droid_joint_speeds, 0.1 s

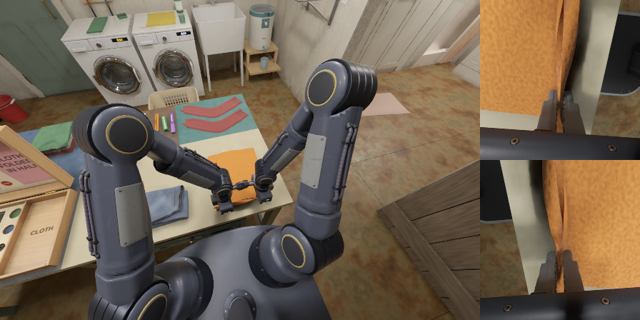R joints -6 37 -4 138 -72 18 -16, 296 -181 846, 1 0 -100, 100 0 1, 7. L joints -34 55 9 119 -51 30 -1, 297 -31 847, 0 0 -100, -100 0 0, 6. Torso joints 554. Base. Head -16 56. Camera 41 -21 1556, 54 -16 -83, -28 -96 0

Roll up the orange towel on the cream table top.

[-0.07, 0.04, -0.08, 0.03, -0.13, -0.07, 0.15, 0.95, 0.07, 0.07, 0.04, -0.04, 0.04, 0.04, -0.07, 0.93, 0.000, 0.000, 0.000, 0.00, 0.00, 0.00]
